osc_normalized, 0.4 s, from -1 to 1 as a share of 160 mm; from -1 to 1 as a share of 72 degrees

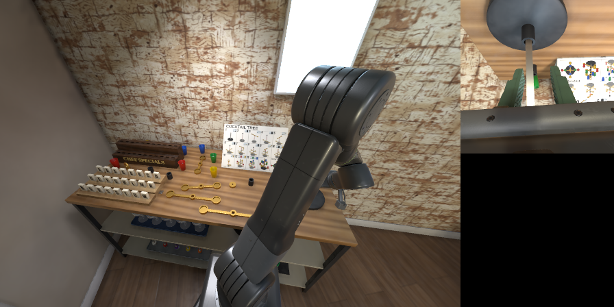R 461 -316 965, 61 6 -79, -9 100 0, 34. Base. Head 9 36. Camera -82 11 1487, 80 12 -58, 15 -99 0

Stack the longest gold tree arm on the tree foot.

[-0.128, 0.285, 0.136, 0.002, 0.055, -0.215, 0.38, 0.000, 0.000, 0.000, 0.000, 0.000]
